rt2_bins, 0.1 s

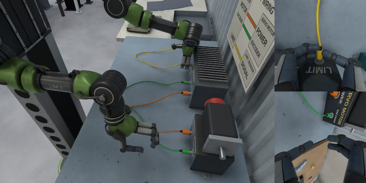R 429 -270 138, 70 -9 -71, 70 25 67, 33, tips 0 -25 130, 12 25 131, -12 25 130. L 549 291 47, -2 1 -100, 4 100 1, 7, tips 0 12 127, 12 -10 130, -12 -14 131. Base. Camera 460 -523 645, -16 68 -71, 98 19 -4

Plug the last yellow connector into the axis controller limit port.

0 128 128 128 128 128 128 188 128 128 128 128 128 128 128 128 128 130 128 128 128 128 128 255 128 128 128 128 128 128 128 128 128 128 128 128
